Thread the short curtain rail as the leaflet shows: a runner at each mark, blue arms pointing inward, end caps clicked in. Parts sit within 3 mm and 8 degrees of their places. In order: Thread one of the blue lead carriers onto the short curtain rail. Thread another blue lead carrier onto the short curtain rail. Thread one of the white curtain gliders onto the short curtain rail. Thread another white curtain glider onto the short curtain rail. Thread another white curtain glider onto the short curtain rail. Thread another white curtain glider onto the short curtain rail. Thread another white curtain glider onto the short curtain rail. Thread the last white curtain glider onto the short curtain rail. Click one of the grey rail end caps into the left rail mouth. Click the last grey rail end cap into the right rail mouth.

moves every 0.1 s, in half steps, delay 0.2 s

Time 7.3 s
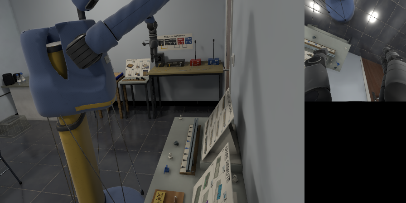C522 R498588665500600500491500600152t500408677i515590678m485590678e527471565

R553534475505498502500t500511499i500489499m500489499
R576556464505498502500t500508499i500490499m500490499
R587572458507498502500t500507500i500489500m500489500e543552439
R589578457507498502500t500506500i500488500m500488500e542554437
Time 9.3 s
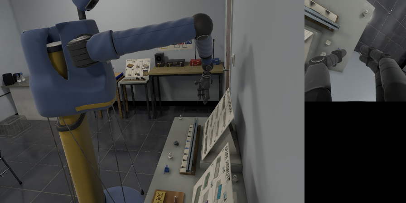C522 R581660629491597521485478596036t500465677i515523678m485523678e551523522

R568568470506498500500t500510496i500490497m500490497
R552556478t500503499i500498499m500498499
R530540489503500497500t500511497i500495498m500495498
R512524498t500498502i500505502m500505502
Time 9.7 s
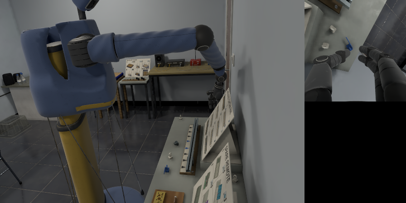C522 R598676621489596525484474595021t500475676i515518677m485518677e552536522

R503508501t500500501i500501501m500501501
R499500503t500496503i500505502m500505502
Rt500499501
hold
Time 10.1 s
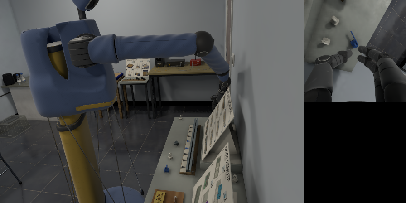C522 R603683620490596526484473595016t500479675i515518677m485518677e552542523

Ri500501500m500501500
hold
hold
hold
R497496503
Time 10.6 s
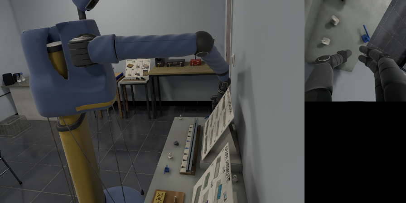C522 R603683620490596526484473595019t500478676i515520678m485520678e552542523

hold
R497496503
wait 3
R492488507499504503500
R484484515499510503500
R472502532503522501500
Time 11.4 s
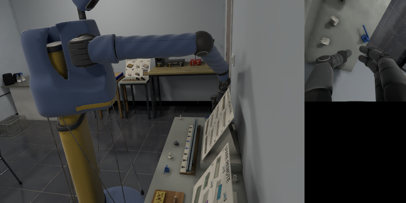C522 R603682620490596526484473595019t500478676i515520678m485520678e552542523

R462522547506532500500e497544486
R460512547513532499500e497540469
R469486537517524500500e498526456
R478482521513514501500
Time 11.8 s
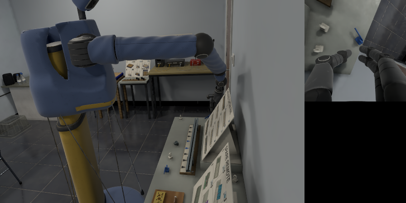C522 R598683626493595529498471596020t500478676i515520678m485520678e552545521

R483494513509508501500
hold
R498500505503500501500
R499496503
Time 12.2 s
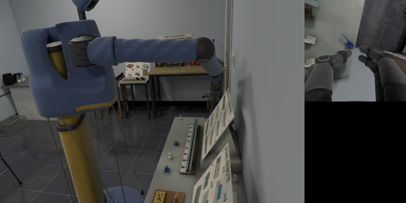C522 R593682631497593538510463592020t500478676i515521678m485521678e552548514

hold
hold
hold
R498506501
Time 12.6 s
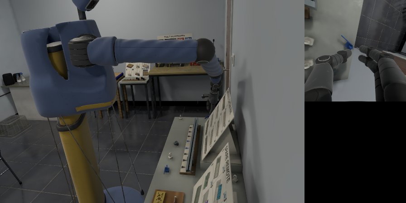C522 R593682632496592539510462592020t500478676i515521678m485521678e552549513

R498514501
R496526501499498498500
R498530501
R498532501
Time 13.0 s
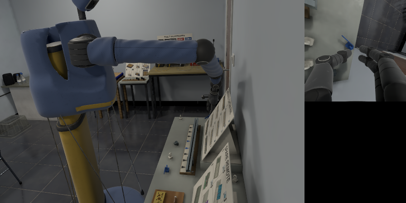C522 R593683632496592539510462592020t500478676i515521678m485521678e552550513

R499524503
R497516503
R496510501
R498504501
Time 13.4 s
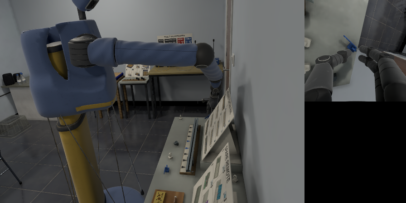C522 R593690632496592538509462592020t500478676i515521678m485521678e551555515

hold
hold
Rt500504500i500496500m500496500
Rt500505500i500495500m500495500
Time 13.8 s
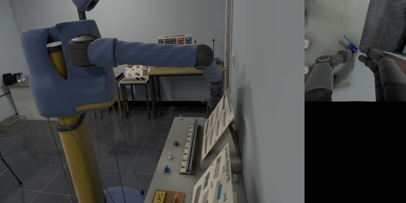C522 R593692632496592539509462592020t500478676i515521678m485521678e551556515

Ri500495500m500495500
Rt500505500i500495500m500495500
Rt500505500i500495500m500495500
Rt500505500i500495500m500495500
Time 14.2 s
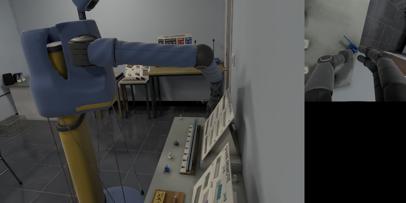C522 R593692632496592538509462592010t500483676i515516678m485516678e551556515

Rt500505500i500495500m500495500
Rt500505500i500495500m500495500
Rt500504498i500496498m500496498
Rt500514493i500489495m500489495
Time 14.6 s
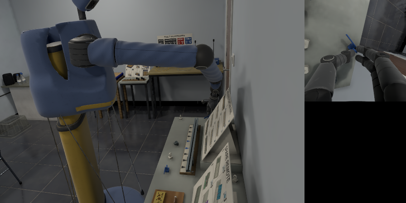C522 R593692632497592538509462592000t500489677i515510678m485510678e551556515

Rt500522487i500481490m500484491
Rt500523487i500479490m500483492
Rt500522487
hold
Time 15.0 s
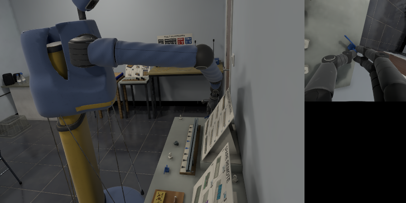C522 R593692632497592538509462592000t500494674i515509678m485504675e551556515

hold
R496480501e501486504
R491458499500496500500
R471436492501480497500
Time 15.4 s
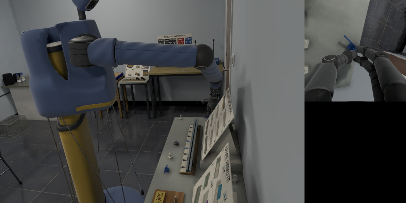C522 R593692632496592538509462592000t500494674i515509678m485503675e551556515

R442432484502462499500
R418442476506446498500e504444473
R403464471508438499500e501450476
R409488470508442499500
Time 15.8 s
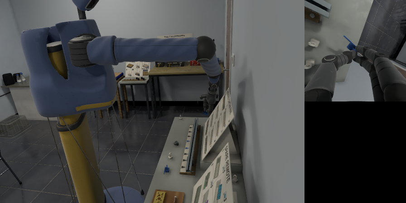C522 R585679629491592539492461592000t500494674i515509678m485503675e552546511

R431506475506456500500
R459518482504474500500
R480520488
R492512495501496502500
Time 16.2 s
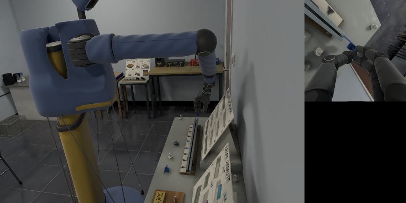C522 R569678623479590538459456580000t500494674i515509678m485503675e552538506

hold
hold
hold
R496500495502504499500
R494504485503508497500
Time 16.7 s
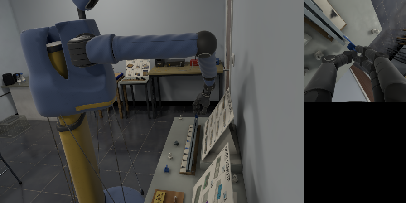C522 R567680622477590538458455579000t500494674i515509678m485503675e551540505

R493502481
R495498487
R493498494
hold
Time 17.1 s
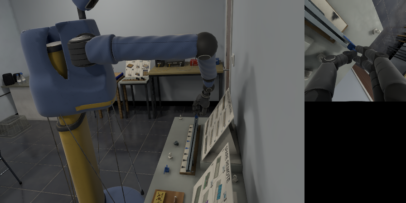C522 R567681619479589540460455580000t500494674i515509678m485503675e551541500

R497498499
R497494499
R497496499
R497500499
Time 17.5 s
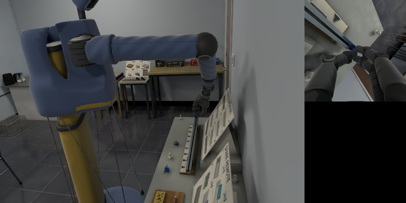C522 R566681618479589540460455580000t500494674i515509678m485503675e551541499

hold
R498500501
R498498501496500501500
R498498501493500503500
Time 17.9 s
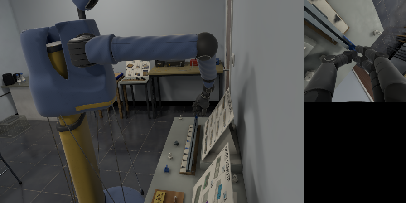C522 R566681618479589540460455580000t500494674i515509678m485503675e551541498

R499496503490500502500
R497498503490500502500e508488531
hold
hold
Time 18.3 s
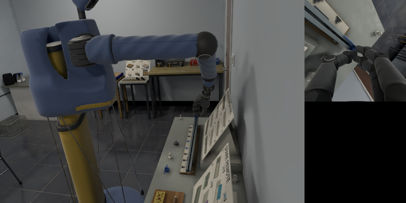C522 R566681617478591536461458582000t500494674i515509678m485503675e551540502

hold
hold
hold
hold
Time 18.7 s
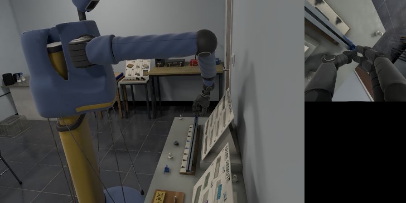C522 R566681617478591534461460583000t500494674i515509678m485503675e551539504

R498498501496500501500
R497498499492500501500
R497498497
R495498493
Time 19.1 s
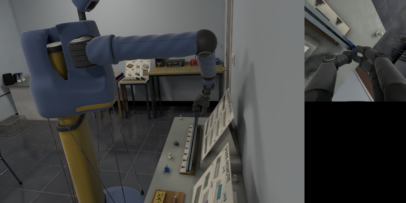C522 R566681617477592533461461583000t500494674i515509678m485503675e551539505

R496498489
R496496489
R493498488
R492498486
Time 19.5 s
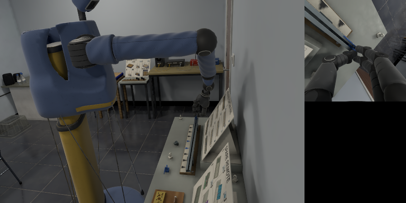C522 R566681615477592531461462584000t500495674i515509678m485503675e551538505

R490496480506500500500
R490496474510500498500
R488496462514500497500e491508433
R485496456514500497500
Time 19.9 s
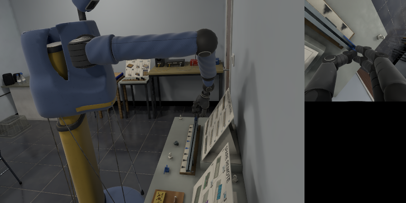C522 R565681611478592533461460583000t500495674i515509678m485503675e551538500

R482496447
R482498441504500499500
R480496437
R479496433t500522488i500481491e478520425
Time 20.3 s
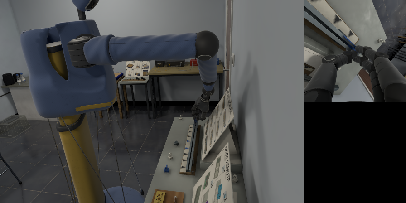C522 R562681602479589540460455580000t500495674i515509678m485503675e548538486

R478498431e476522426
R477498429
R478496431
R479496433t500522487i500479490m500485492
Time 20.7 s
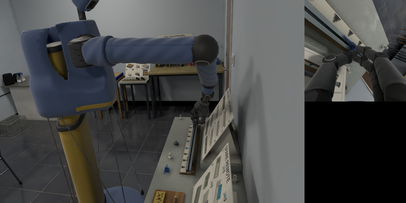C522 R558681587480589541460455580000t500495674i515509678m485503675e543540470

R479496433
R479496433e465518432
R479496433e463520433
R479496433
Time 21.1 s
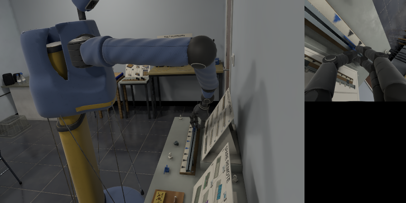C522 R554681573480589541460455580000t500495674i515509678m485503675e538539457

R480496441
R483496451499500503500
R487496466
R490496480
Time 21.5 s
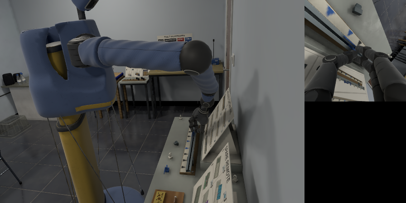C522 R551681559480589541460455580000t500495674i515509679m485503675e530541444

R494496490
hold
R496496501
hold
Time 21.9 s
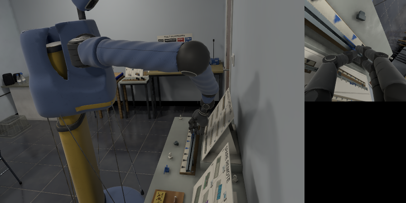C522 R549681555480589540460455580000t500495674i515509679m485503675e527541439

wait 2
R497498503
hold
R497498503500500500500t500517491i500484493m500488495
Rt500506497i500494498m500496498
Rt500499500i500501500m500501500
Rt500498500i500502500m500502500
Rt500497500i500503500m500503500
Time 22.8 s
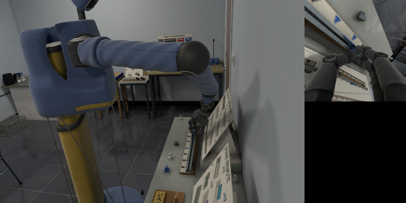C522 R549681555480589540460455580000t500494674i515510679m485504676e527541439

R499498503t500496500i500503499m500504500
Rt500490501i500509499m500511501
Rt500490502i500508499m500511502
Rt500492502i500505500m500509502
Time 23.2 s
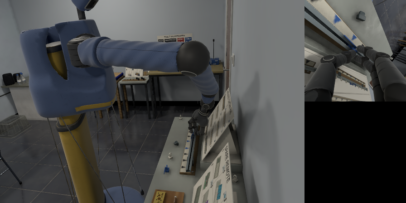C522 R549681555479589540460455580000t500490675i515513679m485508676e527541440

Rt500495501i500501500
R498496501t500493501i500501500m500504501
R498488501t500492501
R498476501t500492502
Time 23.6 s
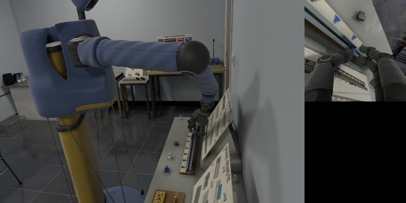C522 R549681555479589540460455580013t500483675i515520678m485518678e527541440

R497462503t500497501e498476494
R497456503t500501500m500501500
R499464503
R499476503
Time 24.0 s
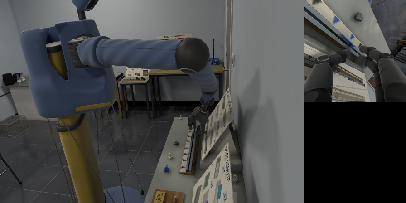C522 R549675555480589541460455580022t500476677i515521678m485520678e527538439

Rt500501500
hold
R498496501
hold
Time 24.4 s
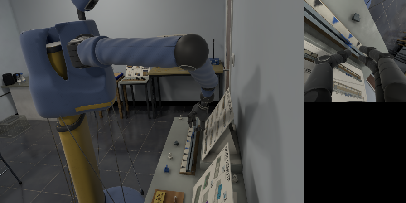C522 R549672555480589540460455580021t500478677i515521678m485520678e526535438

hold
hold
R488490492
R478484476500498500500
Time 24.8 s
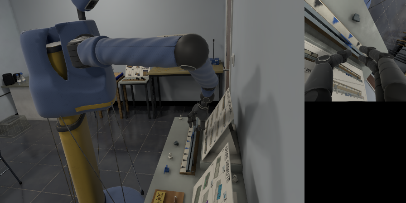C522 R549671555480589540460455580020t500478677i515521678m485520678e526535438

R457490448500496500500e457510444
R436502424500494500500e438524421
R424510407500492500500
R420512404498492501500
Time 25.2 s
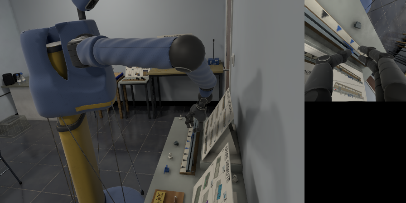C522 R543670547479589540459455579020t500478677i515521678m485520678e521535431

R421512406498492501500
R419514407498490501500
R419514405500490500500e414498432
R420514404500492500500e408502433
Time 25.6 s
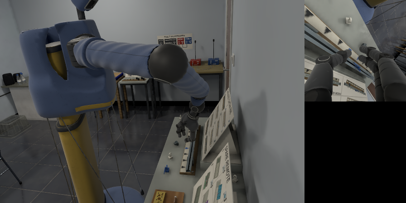C522 R527673527477589539454455577020t500478677i515521678m485520678e505538414

R421514406498492501500
R425514411498492501500e397530439
R436516424498494501500e405538448
R449520440498494501500e429530465
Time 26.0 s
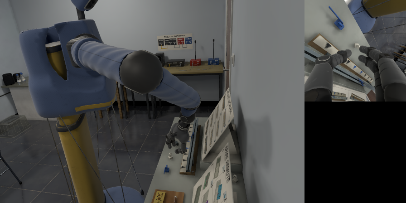C522 R511676506475589537449455574020t500478677i515521678m485520678e486538400

R469520465e464516484
R485518484
R495510498
hold
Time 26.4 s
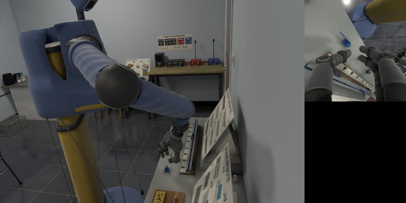C522 R502681495474590536447455572020t500478677i515521678m485520678e470544391

R498498501500500500500
hold
R498498501
R498504501500504500500
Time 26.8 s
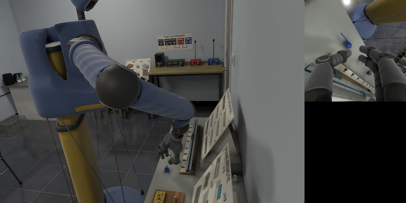C522 R502682494474589536447455572020t500478677i515521678m485520678e470545391

R497512499500506500500
R499522496500508500500
R499530496500508500500
R497530497500506500500e493520498
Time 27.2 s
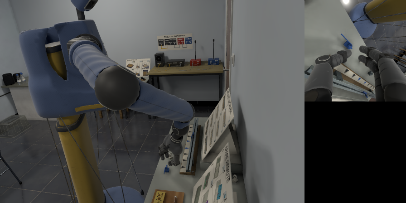C522 R502684494475589537449455573020t500478677i515521678m485520678e469545391

R498524501e493522498
R499516503
R499510503
hold
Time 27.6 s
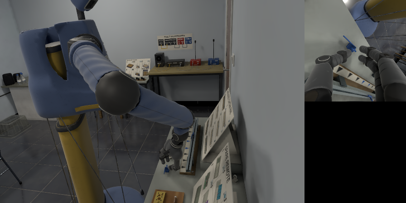C522 R502690493475589538452455575020t500478677i515521678m485520678e469549391

hold
Rt500505500i500495500m500495500
Ri500494500
Rt500505500m500495500
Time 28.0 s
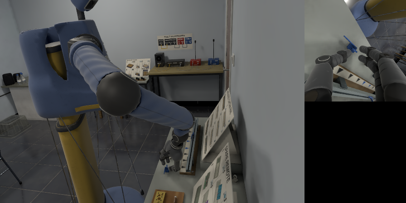C522 R502691493476589538452455575020t500478677i515521678m485520678e469550392

Rt500505500i500494500m500494500
Rt500505500i500494500m500494500
Rt500505500i500494500m500494500
Rt500505500i500494500m500494500
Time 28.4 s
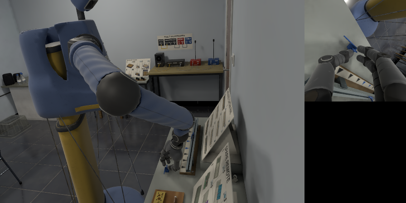C522 R502691493476589538452455575006t500485677i515514678m485514678e469550392

Rt500501499i500498499m500499499
Rt500510495i500491496m500492496
Rt500519490i500484492m500486493
Rt500525486i500479489m500481490
